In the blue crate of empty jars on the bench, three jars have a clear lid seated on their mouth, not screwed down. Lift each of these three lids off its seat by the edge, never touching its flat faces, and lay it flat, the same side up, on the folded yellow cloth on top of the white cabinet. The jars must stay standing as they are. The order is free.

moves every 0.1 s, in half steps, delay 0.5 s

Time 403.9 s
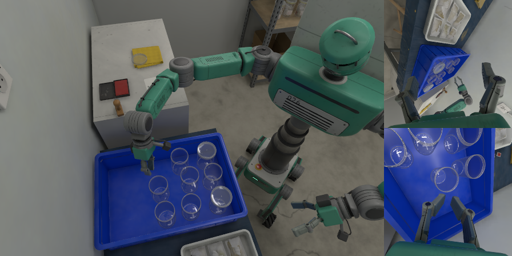C556 R466708338510594467480470407029e493673433 L583699295421562496458442430110e685607314

R564488486506462505508 L492524537479528488497e444492527
R562492485506462505500 L493524532479528488500e446496527
R564494484506460505509 L492524529480530490496e448498528
R564496484505462506500 L492520529479530491500e451498528
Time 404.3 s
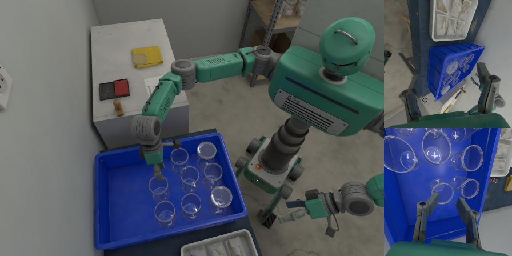C556 R478705335516596476508474404048e495671427 L580706301427569501440438450101e678608314

R565496485504462508508 L492518529478528493497e454500527
R562496485504462508500 L492516527476528494500
R562496485505462506508 L493514525476528494496
R564496484504462508500 L492512524478530496500
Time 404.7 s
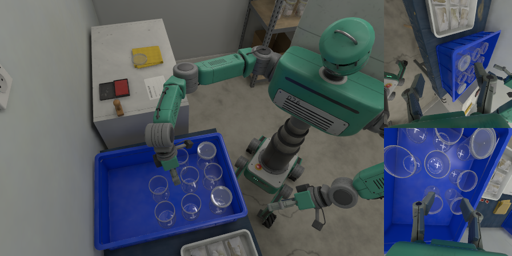C556 R490704332518597485536479409065e498670421 L577711308434575505427437474094e669607320

R565498485502462507508e521500463 L490510525478530496496
R565500485502462507500e523502464 L489510524478528496500
R564502484501462508500e523504464 L488508521477528497500
R561504484501462508500 L488508521477528497500
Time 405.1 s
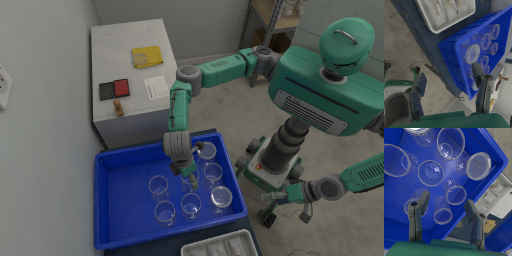C556 R502704329516598492558484420077e500669417 L575715313439579505421439498088e663607323

R558504484501462508500 L488506519476528499500
R554508486499460507500 L487504520476528499500
R548508487499462507500 L486502517476528499500
R541510489498462509500e518506476 L485502516476528499500
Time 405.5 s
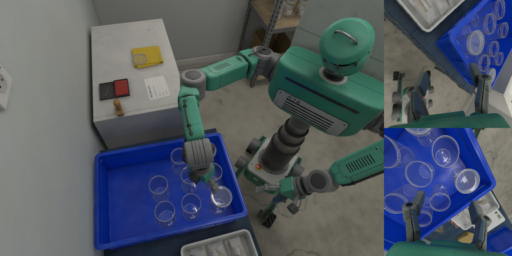C556 R515705325512599498579489440089e504668410 L572718318443582505421443525083e657607327

R533512493497462508500e513512480 L483500515474528500500
R526518495498468506500 L482498514473526502500
R517518498499468504500 L480498512473526502500
R508512499498440503500 L481498511473526502500
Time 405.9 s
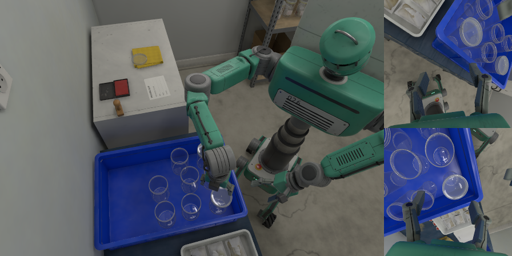C556 R526707321506600501594494465089e509667404 L569719322445583502429451550083e653608329

R503502500499408502500e502508497 L480494510473526502500
R502496501500392500500 L479494507472524503500
R503498502500390500500e503508492 L478494506472522503500
R502496501499390502500 L478492503472522503500
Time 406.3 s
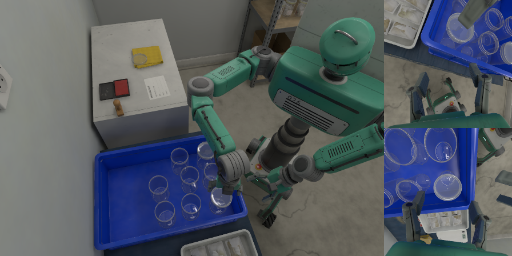C556 R533711320500600500600500494089e511669401 L564720325444583496443465574083e648609333

R502498501500388500500e502506497 L479490501471520505500
R502494501500388500500 L482490496474518505500
R504496501500396500500e502506497 L486490495478514503500
R503496500499434502500
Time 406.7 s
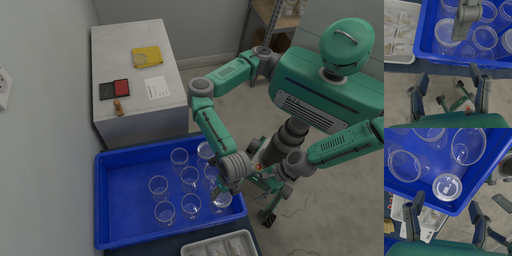C556 R533712320500600500584500554089e511669401 L560720327442581491457479588083e646609335

hold
R504498501502496501500
L503498500500500500500
R503496502500500500500
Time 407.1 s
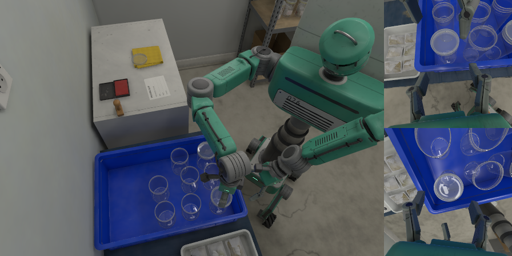C556 R533711320500600500519500598089e511669401 L555718326438577484470497595083e643610337

R502496501 L502496501
Le499504492
Le504510475
Le510516457
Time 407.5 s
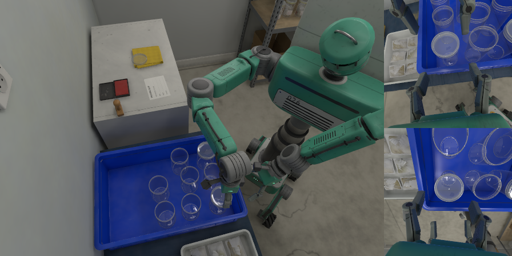C556 R533712320500600500499500600089e511670400 L555718326438576482472500596083e642610338

Le514522443
Le517530432
Le520540422
Le522550416
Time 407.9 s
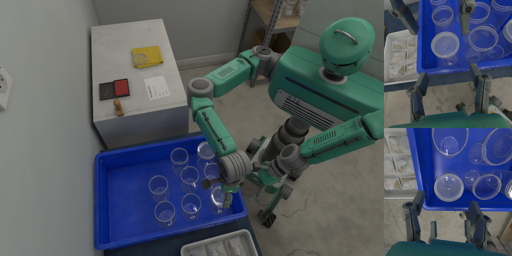C556 R533712320500600500499500600089e511670401 L554718326438576482472500596083e642610338

Le524562414
Le524574414
Le523582419
Le517570439
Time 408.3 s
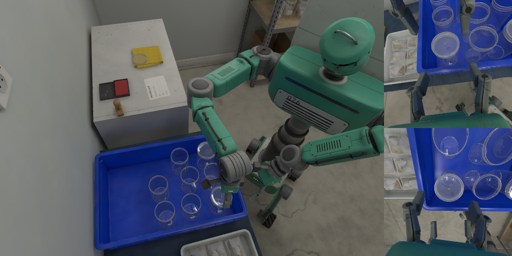C556 R533712320500600500499500600089e511670401 L555718326438576482472500596083e646614327

hold
L503498502499500502500
hold
L502498501
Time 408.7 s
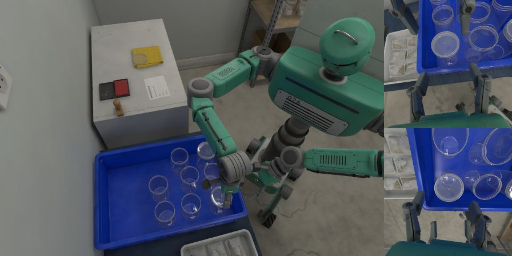C556 R533712320500600500499500600089e511670401 L555718326438576482472500596083e653630305

R502498501 L500498500
R500514503 L488506499
R496536505 L473518499
R494552505e495534504 L462528496
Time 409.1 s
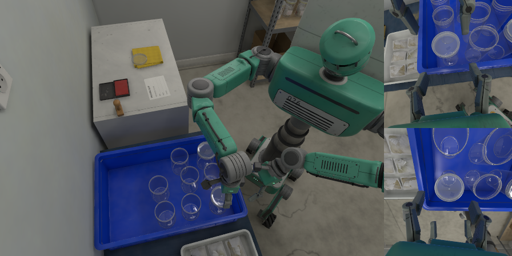C556 R533712320500600500499500600089e511670401 L555718326438576482472500596083e654634302

R495556504500498500500e497538500 L459532494
R499548504 L463534492
R503536502 L466534491
R502518501 L467534490e469542501
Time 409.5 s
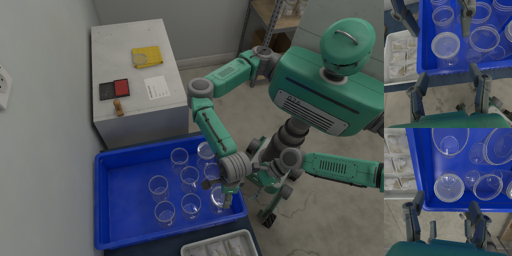C556 R533715320500600500499500600089e511671401 L552720326438576482472500596083e651636302

L465536490e468544503
L466534489e469540507
L469530491e471538508
L475526493
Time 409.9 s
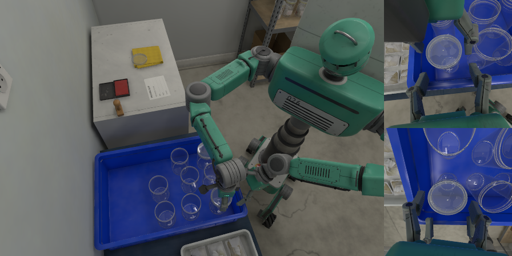C556 R532726320500600500498500600089e510677402 L543728324438576482472500596083e644643304

L479520494
L488510496
L498502499
L503498500500498500500
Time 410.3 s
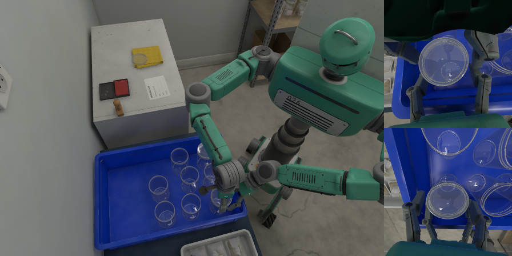C556 R532727320500600500498500600089e510677402 L536735322438576482472500596083e639649305

R507496501500500500477 L503498500500498500473
hold
hold
hold
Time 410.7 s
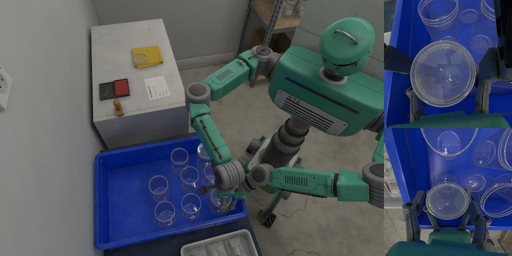C556 R531727320500600500498500600089e509677402 L532739321438576482472500596083e635654306

hold
hold
hold
hold
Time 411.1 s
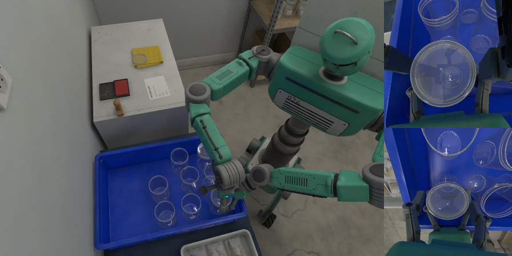C556 R531727320500600500498500600088e509677402 L532739321437576482472500596080e635654306

R504504501500494500500
R504510501500486500500
R504514501500474500500e504514495
R504518501500462500500e502516497
R504520501500454500500e502516497
R506522502500452500500e501514498
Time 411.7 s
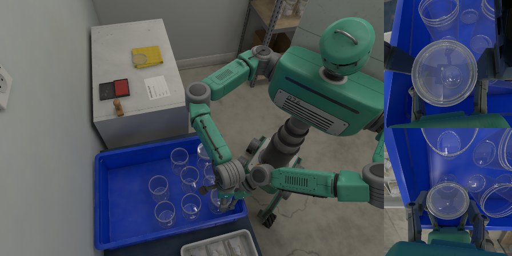C556 R531727320500600500497500600080e509677402 L532739320437576482472500596072e635654306

R503522502500446500500e501516498
R502522501500442500500
R503520502500456500500
hold
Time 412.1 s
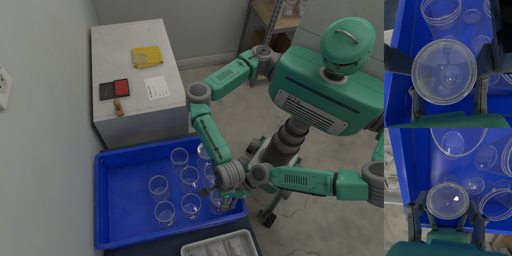C556 R531727320500600500482500598080e510678402 L533739320438576479468500595072e634654306

hold
R503510502502490501500
R503502502502494501500 L499498502500510500511
R503500502
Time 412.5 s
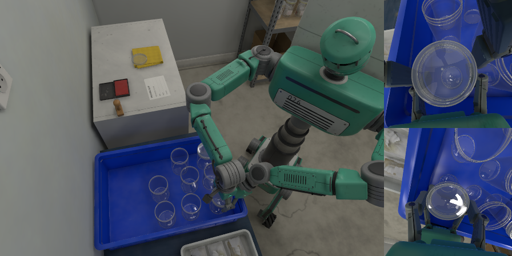C556 R532728320500600499457501590080e510678402 L533739320439576478467500594072e634654307

L502498501
R506500502500494500500
R505500504
hold
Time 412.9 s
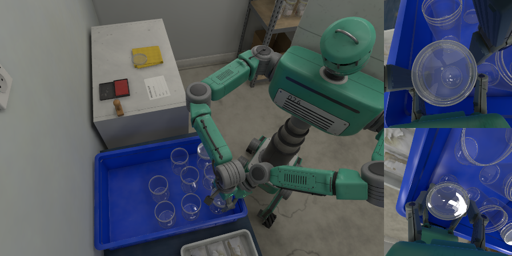C556 R531728320500600499453501588079e509678402 L533739320438576479467500595071e634654307

R503500502503502500500
R502498501503514500500
R503498502500526500500
R502498501500532500500e502506494
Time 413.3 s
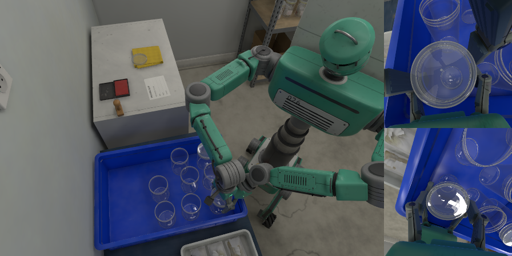C556 R531728320500600499451501587079e509677402 L532739321438576481470500595083e635654306

R502498501500534500500
R503498500500534500500
R504500501502534501500e504504495
R504500501500534500500
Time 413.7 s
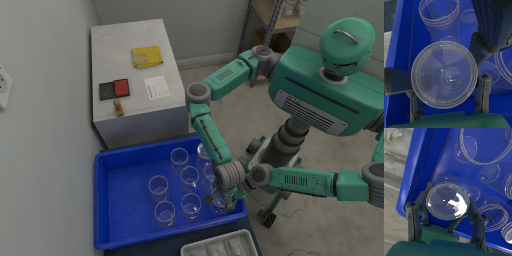C556 R532728320500600499459501591079e509677402 L532739320438576481471500596083e635654306

R503498502501532498500
R502498501501520498500
hold
hold
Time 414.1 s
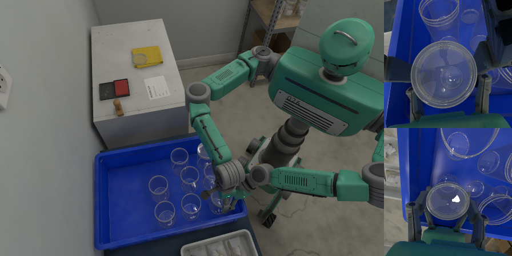C556 R532728320500600499480501598079e509677402 L532739320438576481471500596083e635654306

L502498501500500500473
hold
hold
hold
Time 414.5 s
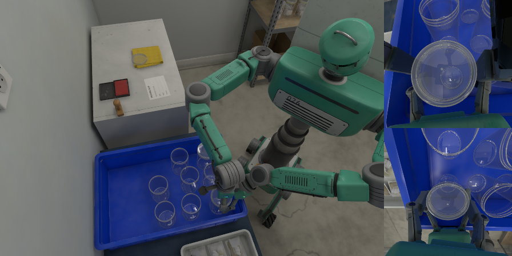C556 R531728320500600500498500600079e509677402 L533739320438576481471500596083e635654306

hold
hold
hold
hold
R504506501
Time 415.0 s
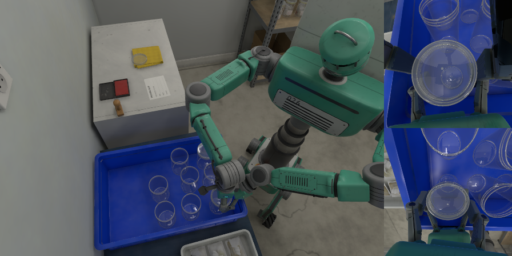C556 R531728320500600500498500600079e509677402 L533739320437576482472500596073e635654306

R504514501e505516494
R504518501500494500500e504520495
R503522500501484498500
R503522500501470498500
R504522501501458498500
R504522501500448500500e501516498
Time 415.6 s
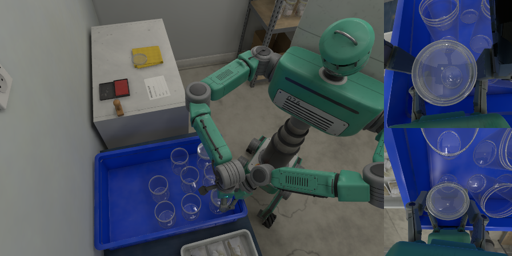C556 R531728320500600499498501600079e509677402 L533739320437576482472500596071e636654306

R504522501500444500500e501518498
R504522501502444501500e504514495
R504522501502450501500
R504522501500468500500
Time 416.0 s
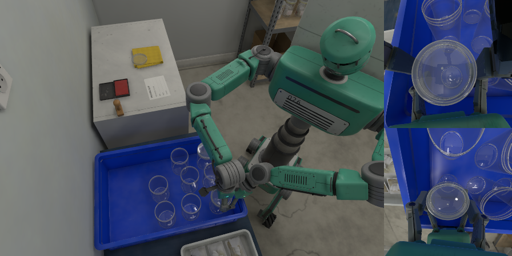C556 R531728320500600499485501599079e510678402 L533739320438576479467500594071e634654306

hold
hold
R504510501
R504498501502498501510
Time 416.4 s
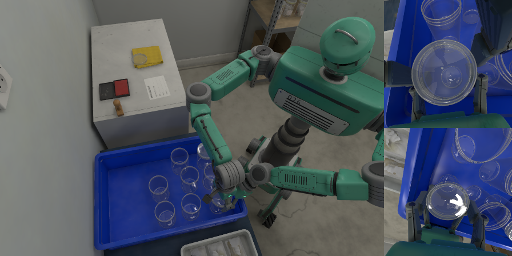C556 R531728320500600499455501589079e510678402 L533739320438576480469500595071e635654306

R504496501502498501508
hold
hold
hold
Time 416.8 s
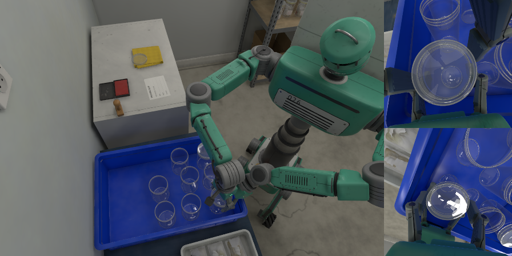C556 R532728320500600499448501585079e510678402 L533739320438576481470500595071e635654306

R504494501
R504494501500504500500
R504494501498526499500e501506496
R504496501498552499500
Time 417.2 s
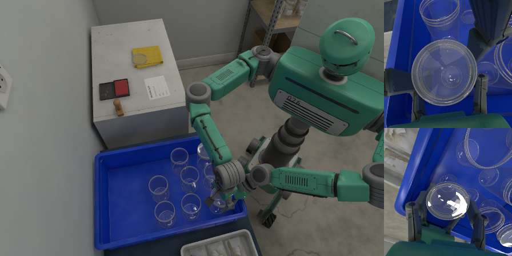C556 R532727320500600500447500585084e510677402 L532739320437576481471500596071e635654306

R502498501500566500500e502506497
R502496501500564500500
R502498501500540500500
hold
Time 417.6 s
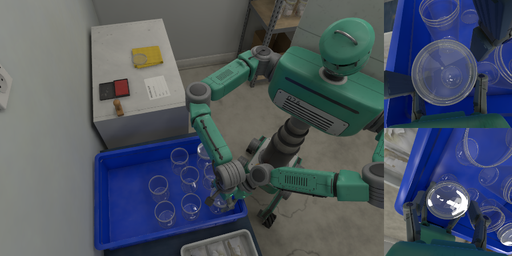C556 R532727320500600500450500587088e510677402 L532739320438576481471500596071e635654306

hold
R503496500500500500478
hold
hold
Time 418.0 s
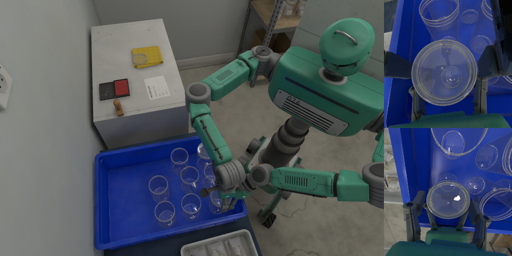C556 R532727320500600500492500600088e510677402 L532739320437576482471500596071e635654306

hold
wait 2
R504498501500498500500
R504504501500488500500
R503510500500476500500e502514497 Le497504500
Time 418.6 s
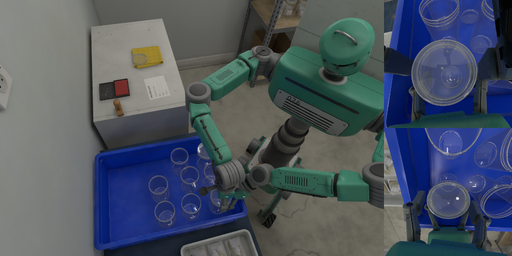C556 R532727320500600500495500600081e510677402 L532739320438576481471500596071e635654306

R503512500500462500500e504514495
R502512501500454500500e502514497
R502512501500468500500e501510498
hold
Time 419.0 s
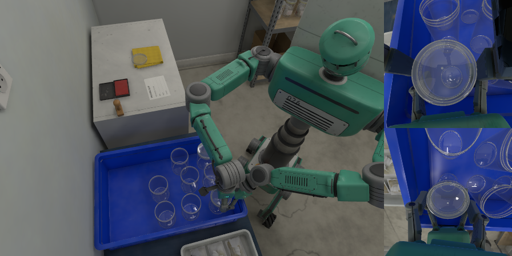C556 R532727320500600500491500600080e510677402 L532739320438576481471500596071e635654306

hold
R502498501
hold
hold
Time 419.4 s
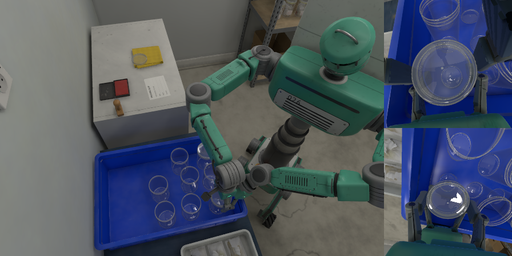C556 R532727320500600500466500594080e510678402 L532739320438576481471500596071e635654306

hold
L502500501500500500511
hold
hold
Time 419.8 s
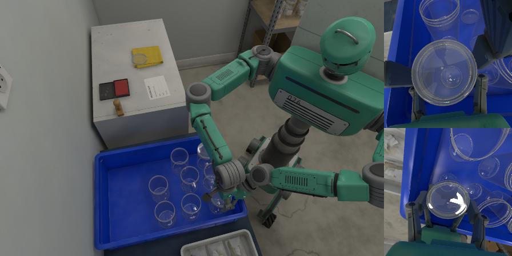C556 R532727320500600500465500594080e510677402 L532739320438576481471500596071e635654306

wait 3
L504494501
R503508500 L519478505
R503518500 L537460511
R503522500 L552444515
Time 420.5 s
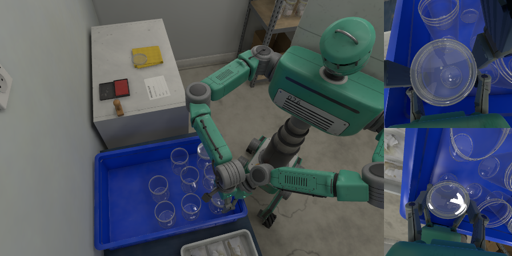C556 R532727320500600500465500594080e510677402 L532739321438576482471500596083e635654306

R503522500500496500500 L559440515
R503522500500470500500e501516498 L563438516
R503522500500434500500e501516498 L565436518
R503522500500412500500e501514498 L557430514e552448495
